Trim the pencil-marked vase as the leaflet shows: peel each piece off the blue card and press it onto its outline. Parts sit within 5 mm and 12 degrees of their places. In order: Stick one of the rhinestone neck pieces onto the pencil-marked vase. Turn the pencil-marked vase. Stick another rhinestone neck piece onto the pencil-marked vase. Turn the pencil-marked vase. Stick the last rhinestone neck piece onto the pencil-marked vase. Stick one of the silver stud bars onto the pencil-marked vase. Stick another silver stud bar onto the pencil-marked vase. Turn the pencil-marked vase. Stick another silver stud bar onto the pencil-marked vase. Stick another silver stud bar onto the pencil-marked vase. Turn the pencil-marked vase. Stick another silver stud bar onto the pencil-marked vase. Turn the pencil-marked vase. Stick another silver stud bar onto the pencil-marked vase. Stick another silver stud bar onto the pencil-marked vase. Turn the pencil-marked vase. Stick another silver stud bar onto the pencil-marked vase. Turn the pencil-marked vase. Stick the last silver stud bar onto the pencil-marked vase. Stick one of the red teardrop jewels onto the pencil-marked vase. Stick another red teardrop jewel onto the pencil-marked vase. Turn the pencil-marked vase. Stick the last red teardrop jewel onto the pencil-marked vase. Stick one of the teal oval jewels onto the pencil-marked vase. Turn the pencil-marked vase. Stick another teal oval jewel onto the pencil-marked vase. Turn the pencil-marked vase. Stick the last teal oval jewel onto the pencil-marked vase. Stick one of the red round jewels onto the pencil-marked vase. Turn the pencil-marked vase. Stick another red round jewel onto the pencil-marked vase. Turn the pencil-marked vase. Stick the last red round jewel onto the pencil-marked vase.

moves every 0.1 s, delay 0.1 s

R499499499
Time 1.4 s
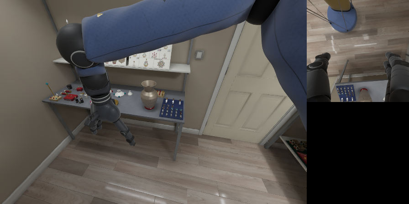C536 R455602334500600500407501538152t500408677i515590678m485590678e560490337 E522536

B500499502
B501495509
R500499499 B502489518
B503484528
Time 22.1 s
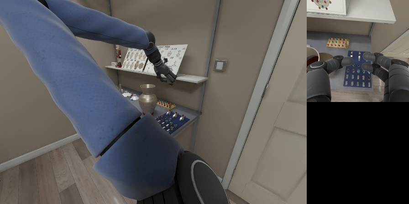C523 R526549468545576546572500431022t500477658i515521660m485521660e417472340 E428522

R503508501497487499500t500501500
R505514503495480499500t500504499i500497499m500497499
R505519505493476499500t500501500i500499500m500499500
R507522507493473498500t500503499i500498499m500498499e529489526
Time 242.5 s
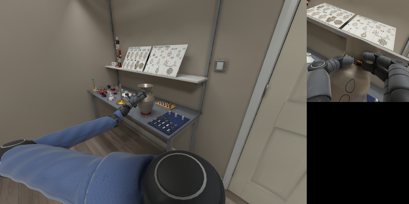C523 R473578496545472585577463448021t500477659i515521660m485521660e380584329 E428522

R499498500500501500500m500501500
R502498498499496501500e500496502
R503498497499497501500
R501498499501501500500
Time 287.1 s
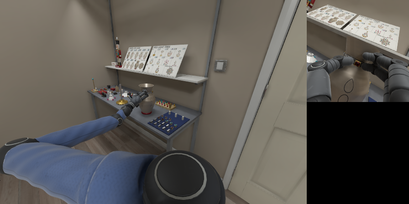C523 R475577498541473587579462451021t500477659i515521660m485521660e380584332 E428522

R499499497
R500500496
R499501496
hold
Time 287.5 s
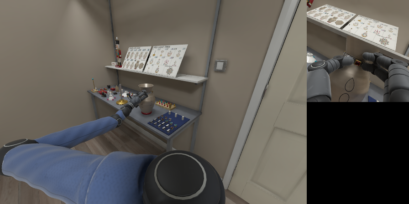C523 R475578497543472586578463449021t500477659i515521660m485521660e380584331 E428522

R500499498
hold
hold
R498498494
R496498489t500502499i500498499m500498499
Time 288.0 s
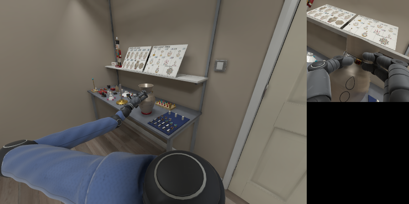C523 R475579496543472586578463449021t500477659i515521660m485521660e380585330 E428522

R492498482t500501500i500499500m500499500
R492498478t500502499i500498499m500499499e494496482
R496499475497501505500t500503498i500497499m500497499e492481480
R501501474493501510500t500501500i500500501m500500501e490465478
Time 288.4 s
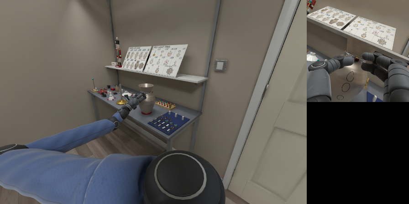C523 R472579489543473586578463450018t500479658i515519660m485520659e378584324 E428522

R507506471488502517500i500501501m500500501e489463471
R511512468484503521500e491469469
R513518470481504523500e494472477
R514521475479504523500e496471493
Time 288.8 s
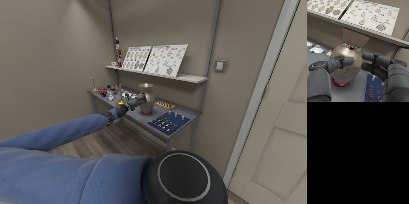C522 R475584477548499588585474453017t500480658i515519660m485519660e374572312 E428522

R515525481478504523500e500471509
R514524484478505523500e504468523
R514525487477505522500e509449536
R514521490477505521500e515426545
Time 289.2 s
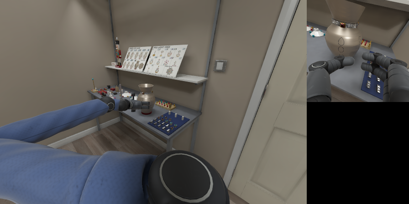C522 R481596470547539579588488454017t500480658i515519660m485519660e373562312 E428522

R514521491477506520500e524417552
R514520491476506520500e532416556
R513520490476507520500e541421560
R513518491476507520500e549428563
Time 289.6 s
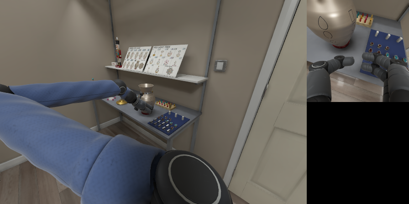C523 R486607465537573558586497449017t500480658i515519660m485519660e381532330 E428522

R513516491476508520500
R513515490476509520500
R512512489476509520500
R511511489476509519500
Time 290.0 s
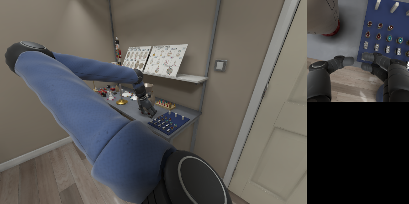C523 R489615460519595527579502439017t500480658i515519660m485519660e401506353 E428522

R509508490480508516500
R507505492485506512500
R504501495492504506500
hold
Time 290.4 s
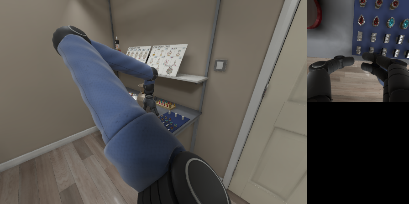C523 R491619456500600502572501431017t500480658i515519660m485519660e424492372 E428522

R500499499499500501500
R501499499
R502500500
R505508504
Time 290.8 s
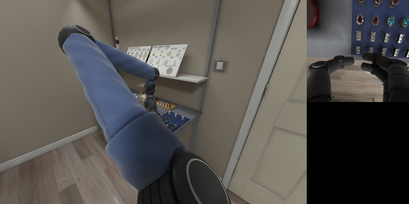C523 R492619456499600500572500430017t500480658i515519660m485519660e428491375 E428522

R509517507500500499500
R508519507
R505515503e506510513
R502508500e504506508
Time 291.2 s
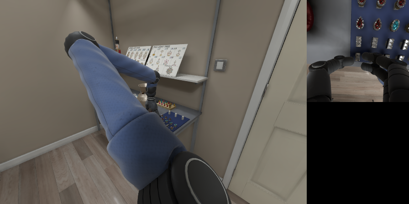C523 R494626458500600499572499430017t500480658i515519660m485519660e429495379 E428522

R501503499
hold
R500499499
hold
hold
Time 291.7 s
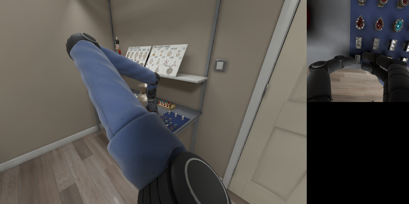C523 R494628459500600500572500430017t500480658i515519660m485519660e429496380 E428522

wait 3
R500499499
hold
hold
Rt500503500i500497500m500497500
Rt500505500i500495500m500495500
Ri500495500m500495500
Rt500504500i500495500m500495500
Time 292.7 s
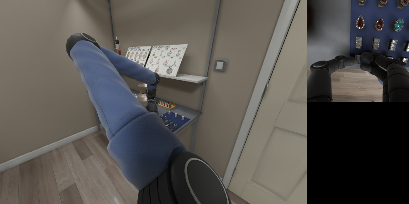C523 R494628459500600500572499430011t500483658i515517660m485516660e429496380 E428522

Rt500498500i500495500m500495500
Rt500498500i500495500m500495500
Rt500500499i500499499m500499499
R500500499t500503498i500499498m500498498
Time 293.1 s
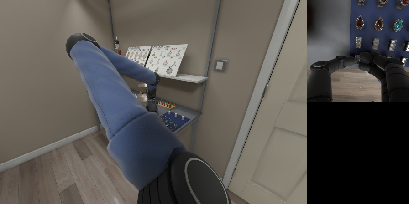C523 R494628459500600500572499430008t500483658i515513661m485513661e429496380 E428522

Rt500503499i500499498
Rt500504499i500498499
R500499499m500497499
R500495498i500497499m500496498
R499491498t500504498i500496499
R498483496
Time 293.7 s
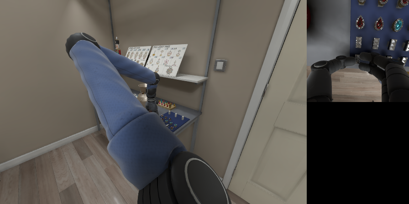C523 R494627459500600500572500430007t500484658i515513660m485513660e429496380 E428522

R495478494501500499500t500506497m500495498
R487480498502499492500
R478485504504497483500t500507497i500495498m500494497
R470488509506496476500
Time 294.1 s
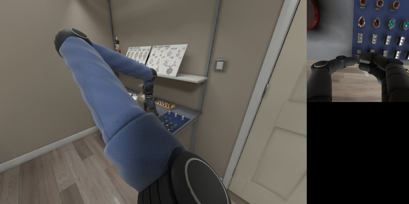C523 R490620458507600502572496431007t500484659i515513660m485513660e424494374 E428522

R468487511508496474500
R468485513510496473500
R468484516511496474500e447560453
R467482518512497474500e455561455
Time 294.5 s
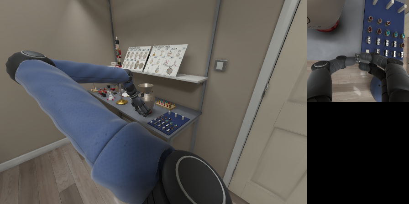C523 R479614464542590515571478434006t500484659i515513660m485513660e398512354 E428522

R467480521513497475500
R466478523514498475500
R466475527516498476500
R466472532518500477500
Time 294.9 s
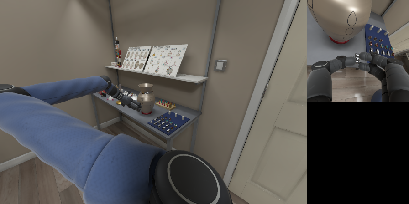C523 R466605474568566530564466430006t500484659i515513660m485513660e383536337 E428522

R468470536520502479500
R471469541521506483500
R476469544522510488500
R484475542521514494500
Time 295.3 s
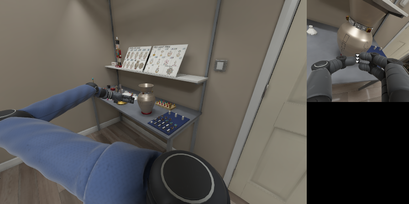C523 R453592490584537539550472418006t500484659i515513660m485513660e380557335 E428522

R493482537518518499500
R502489530515521504500
R508496523512522508500
R511501514508519509500t500507495
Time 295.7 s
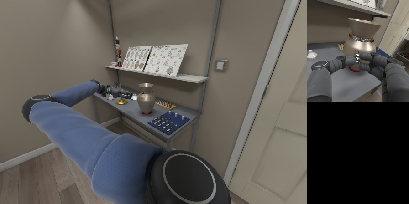C523 R450586503593529522526493404006t500484659i515513660m485513660e391551357 E428522

R510502508504515508500
R507501503502509505500
hold
hold
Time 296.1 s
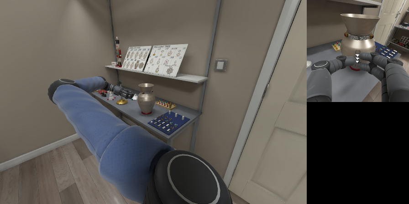C523 R453588506593537507508500400006t500484659i515513660m485513660e404539373 E428522

hold
R501498499500500501500
hold
R505500499
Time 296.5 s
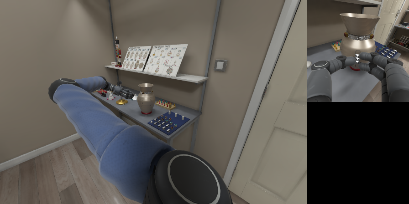C523 R453588506592538507508500400006t500484659i515513660m485513660e404538374 E428522

R512504500
R517507500
R517506500
R513503499
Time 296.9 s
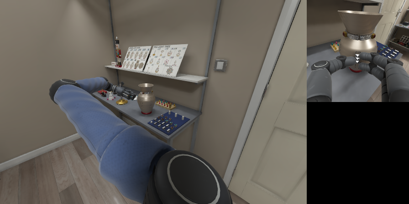C523 R458591507592538507508500400006t500484659i515513660m485513660e404539374 E428522

R510501499
R507500499
Ri500496498m500495498
hold
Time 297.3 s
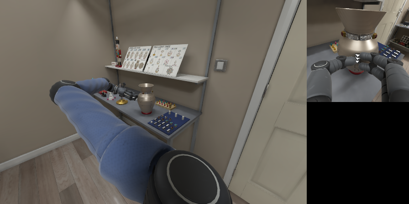C523 R461592507592538507508500400006t500484659i515513660m485513660e404540375 E428522

hold
R501498499
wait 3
R503498499t500505497i500497499m500496499
R504499499501500500500t500501500i500499500m500499500
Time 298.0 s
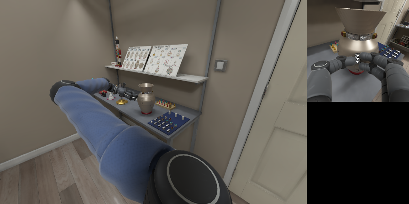C523 R460592507592538507508500400007t500484659i515513660m485513661e404540375 E428522

Rt500499500i500501500m500501500
R502499499500500500500t500497500i500503500m500503500
R499497499t500496500i500504500m500504500
R493494498t500495500i500506500m500507500
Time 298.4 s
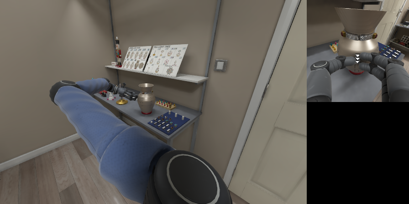C523 R461592507592537507508500400010t500482659i515515660m485515661e404541374 E428522

R484491497500500500500t500497500m500505500
R479490495499500501500t500499500m500503500
R483494486496501505500i500501500
R491499475493502510500
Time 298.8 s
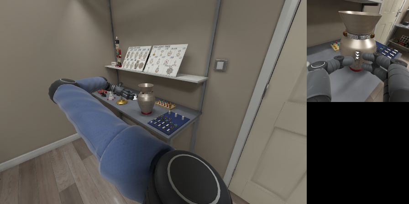C523 R454589506592539507508499400019t500479659i515520660m485520661e404539374 E428522

R498502463489502516500
R501506454486501521500
R508509450486500525500e520434491
R515512449488499527500e525435492
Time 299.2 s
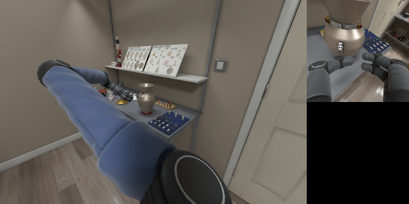C523 R453593490581559498509485402018t500479659i515520660m485520661e406519368 E428522

R525515451489497528500
R532517453491494529500
R541520457493491528500
R548521460495488527500
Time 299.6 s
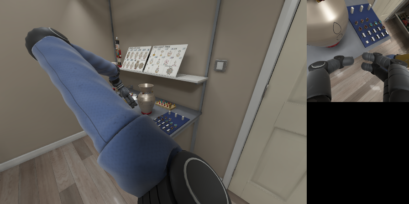C523 R463601471553585493523477405018t500479659i515520660m485520661e413495361 E428522

R552522464497485526500e527473506
R555521467498483524500e532477515
R556521471499481522500e536484524
R555521474500480519500e539490532
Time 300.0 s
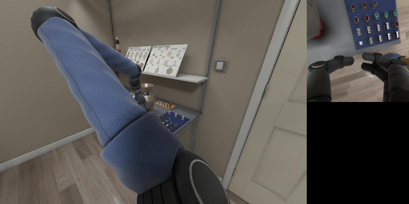C523 R484611457521598497551487415018t500479659i515520660m485520661e422482361 E428522

R546518479500482515500e536495532
R534512485500486511500
R518505491500492506500
R507500496
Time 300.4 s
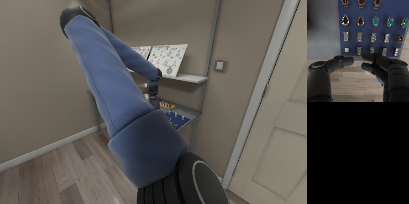C523 R498619450502600500570498428018t500479659i515520660m485520661e435479371 E428522

hold
hold
R503509503
R505518506
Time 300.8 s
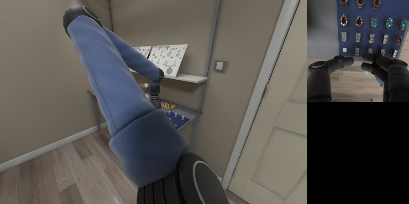C523 R500619449501600500572500430018t500479659i515520660m485520661e437478372 E428522

R505520505499500500500
R504514502
R502507499
R500503499
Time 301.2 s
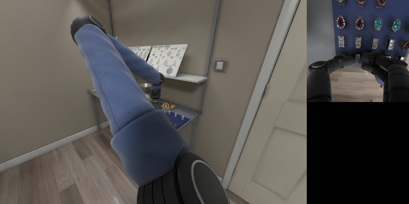C523 R502627451501600499572499430018t500479659i515520660m485520661e438483377 E428522

hold
hold
hold
Rt500505500i500496500m500495499
Ri500495500m500494499
